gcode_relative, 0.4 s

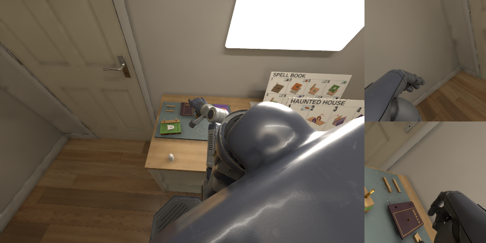R 417 -433 97, 33 -27 -90, 92 -13 37, 29, tips 16 16 107, 16 78 108, 6 43 74, -10 40 66, -21 39 59. L 310 394 299, 35 -12 -93, -84 -48 -25, 96, tips 15 12 123, 21 -106 124, 4 -106 125, -13 -107 122, -28 -104 102. Base. Head -41 52. Camera 88 -48 627, 47 -41 -78, -66 -75 0

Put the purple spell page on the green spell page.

T1 G91 G1 X-41.7 Y-101.9 Z-9.1 A-6.2 B9.9 C22.8 S29.1
T2 G91 G1 X0.4 Y-0.7 Z0.1
